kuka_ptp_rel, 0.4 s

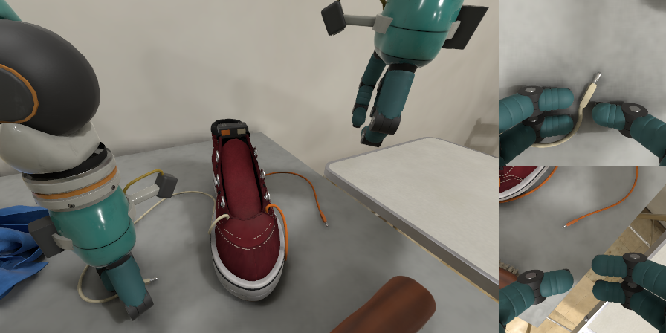R joints 72 68 -57 122 79 -90 101, 421 -215 958, 18 -1 -98, 83 -54 16, 14, tips 0 -16 129, 12 15 130, -12 15 131. L joints 107 37 -121 108 90 -44 122, 377 90 800, -1 0 -100, -84 -55 0, 14, tips 0 16 130, 12 -15 131, -12 -15 130. Torso joints 481. Base. Head -12 30. Camera 197 -19 1061, 85 -18 -50, -21 -98 0

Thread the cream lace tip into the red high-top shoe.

R: GRIP(13.9)
L: PTP_REL {A1 -0.21, A2 -0.27, A3 0.08, A4 -0.36, A5 0.01, A6 -0.02, A7 -0.05}
L: GRIP(13.5)
